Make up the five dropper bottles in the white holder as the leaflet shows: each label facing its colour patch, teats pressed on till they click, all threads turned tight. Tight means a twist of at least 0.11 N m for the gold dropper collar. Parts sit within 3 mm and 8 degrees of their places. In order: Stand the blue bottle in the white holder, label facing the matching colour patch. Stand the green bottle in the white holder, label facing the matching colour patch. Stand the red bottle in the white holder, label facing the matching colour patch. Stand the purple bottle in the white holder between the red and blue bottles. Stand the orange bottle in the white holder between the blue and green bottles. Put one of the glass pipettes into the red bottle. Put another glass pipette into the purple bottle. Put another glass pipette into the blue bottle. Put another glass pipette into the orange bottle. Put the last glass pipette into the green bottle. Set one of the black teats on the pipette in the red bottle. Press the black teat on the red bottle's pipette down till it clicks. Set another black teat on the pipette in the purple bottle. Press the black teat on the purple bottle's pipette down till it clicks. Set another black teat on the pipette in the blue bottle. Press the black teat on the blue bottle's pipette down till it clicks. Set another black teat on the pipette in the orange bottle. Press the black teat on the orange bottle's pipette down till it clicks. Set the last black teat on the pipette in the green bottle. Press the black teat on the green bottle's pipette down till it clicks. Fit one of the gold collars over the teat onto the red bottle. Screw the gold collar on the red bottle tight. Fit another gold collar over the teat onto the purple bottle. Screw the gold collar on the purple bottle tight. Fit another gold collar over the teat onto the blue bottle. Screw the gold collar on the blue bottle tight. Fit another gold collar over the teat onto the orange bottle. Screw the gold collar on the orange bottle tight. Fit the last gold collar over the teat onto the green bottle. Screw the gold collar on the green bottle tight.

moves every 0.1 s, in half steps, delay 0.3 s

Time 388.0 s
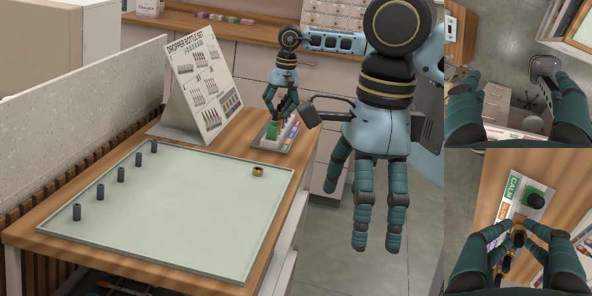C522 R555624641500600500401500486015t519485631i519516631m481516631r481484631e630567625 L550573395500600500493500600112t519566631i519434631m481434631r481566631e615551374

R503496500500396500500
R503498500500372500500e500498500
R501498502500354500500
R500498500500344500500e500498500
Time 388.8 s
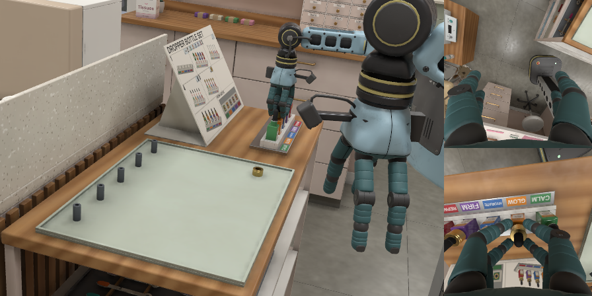C522 R555624641500600500484500401015t519485631i519515631m481515631r481484631e630566625 L550573395500600500493500600112t519566631i519434631m481434631r481566631e615551374

R503498500500338500500e500498500
R502498499500338500500
R502498499500338500500
R502500499500340500500e500498500
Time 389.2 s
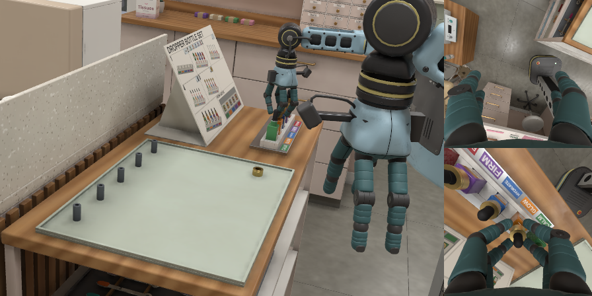C522 R555624641500600500567500426015t519485631i519515631m481515631r481484631e630565625 L550573395500600500493500600112t519566631i519434631m481434631r481566631e615551374

R502500499498340501500
R503498500498340501500e504502499
R503498500498338501500
R503498500500338500500e500500500
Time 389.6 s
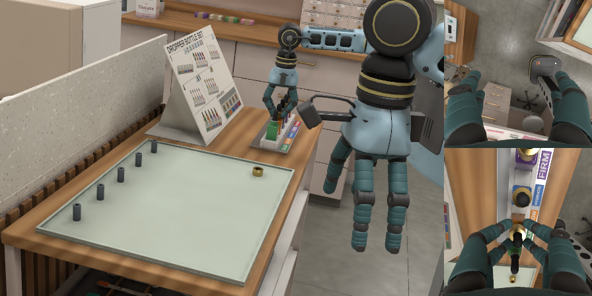C522 R555624641500600500600500506015t519485631i519515631m481515631r481484631e630565625 L550573395500600500493500600112t519566631i519434631m481434631r481566631e615551374

R503500500500338500500
R502500499500340500500
R502500499500340500500e500498500
R502498499498340501500
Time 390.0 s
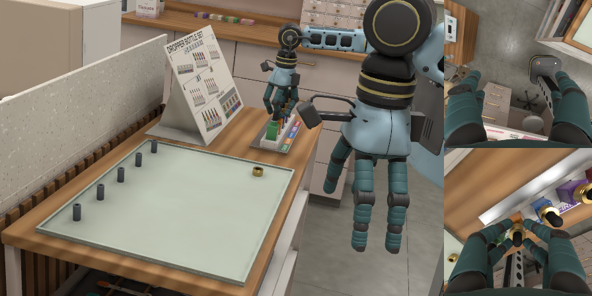C522 R555624641500600500557500582015t519485631i519515631m481515631r481484631e630564625 L550573395500600500493500600112t519566631i519434631m481434631r481566631e615551374

R503498500498338501500e500500500
R503498500500338500500
R503500500500338500500e500498500
R503500500500348500500
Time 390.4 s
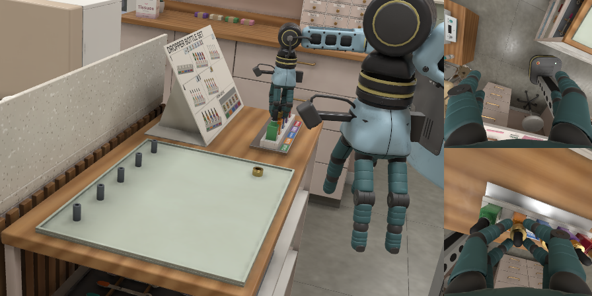C522 R555624641500600500472500596015t519485631i519515631m481515631r481484631e630564625 L550573395500600500493500600112t519566631i519434631m481434631r481566631e615551374

R502498499500390500500
R503498500500438500500
hold
hold
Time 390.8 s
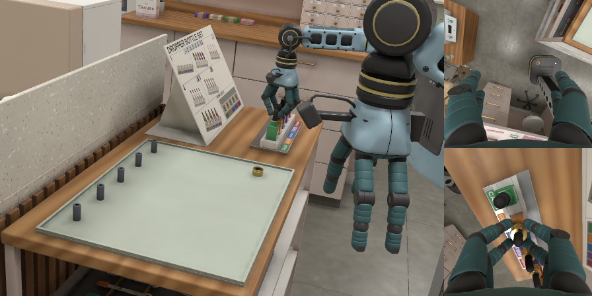C522 R555624641500600500413500550015t519485631i519515631m481515631r481484631e630563625 L550573395500600500493500600112t519566631i519434631m481434631r481566631e615551374

hold
hold
R502500499
Rt500511498i500487497m500488497r500513497
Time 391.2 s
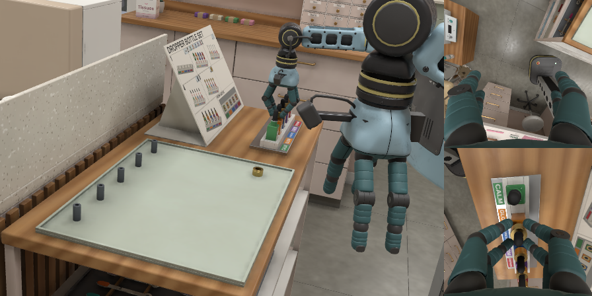C522 R555624641500600500406500534015t519485631i519515631m481515631r481484631e630563625 L550573395500600500493500600112t519566631i519434631m481434631r481566631e615551374

hold
Ri500489497m500489497r500511497
Rt500505499i500492497m500493497r500508497
Rt499506499i500489495m500490496r500511495
Rt499508498i500487494m500487494r500512495
Rt499504499i500493497m500492497r500506498
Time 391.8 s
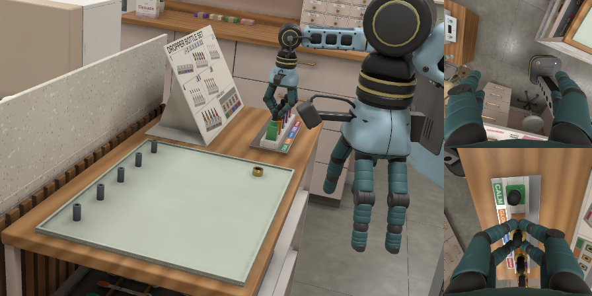C522 R555624641500600500406500534000t519493630i519507630m481507630r481493630e630563625 L550573395500600500493500600112t519566631i519434631m481434631r481566631e615551374

Rt500502499i500495498m500495498r500504498
Ri500496498m500497498r500504498
Rr500504498
Rt500502499
